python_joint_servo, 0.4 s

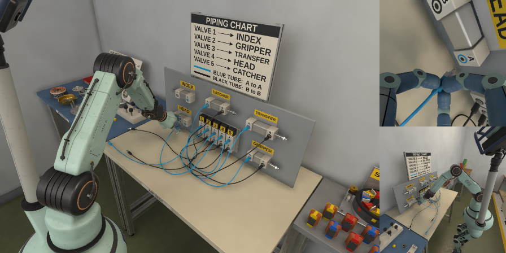R joints -26 37 101 77 -20 0, 613 232 85, 68 1 -74, 39 -85 35, 7, tips 0 -13 133, 7 4 129, -12 9 132. Torso joints 288. Base. Camera -125 -561 799, 61 58 -55, 69 -72 0
arm.servo_j([-0.462, 0.653, 1.758, 1.339, -0.349, 0.004])
arm.gripper.move(0.007)
arm.move_thumb(0.000, -0.013, 0.133)
arm.move_index(0.007, 0.004, 0.129)
arm.move_middle(-0.012, 0.009, 0.132)
torso.move(0.288)
base.move(0.000, 0.000, 0.000)

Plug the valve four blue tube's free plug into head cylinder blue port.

arm.servo_j([-0.456, 0.687, 1.705, 1.408, -0.354, -0.036])
arm.gripper.move(0.000)
arm.move_thumb(0.000, -0.010, 0.130)
arm.move_index(0.008, 0.005, 0.131)
arm.move_middle(-0.008, 0.005, 0.129)
